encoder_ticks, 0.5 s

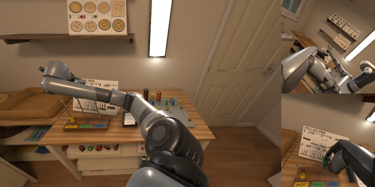R joints 52 50 -31 90 28 -106 112, 692 -352 324, 35 10 -93, 16 -99 -5, 5, tips 17 31 123, 25 61 125, 6 43 70, -13 41 62. L joints 16 60 68 114 -38 102 -105, 169 295 632, -27 -93 -24, -96 28 -1, 96, tips 17 13 122, 29 -106 123, 6 -107 125, -18 -107 121. Torso joints 668. Base. Head -62 34. Camera 92 -78 662, 39 -73 -56, -88 -47 0
2644,2619,1692,3070,2366,842,3318,5,17,31,123,25,61,125,6,43,70,-13,41,62,2233,2725,2820,3346,1610,3210,856,96,17,13,122,29,-106,123,6,-107,125,-18,-107,121,668,0,0,2048,1342,2435

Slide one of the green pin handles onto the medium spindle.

2572,2600,1675,3072,2325,902,3350,0,18,43,120,24,49,121,6,44,66,-13,41,58,2233,2725,2820,3346,1610,3210,856,96,17,13,122,29,-106,123,6,-107,125,-18,-107,121,668,0,0,2048,1344,2435
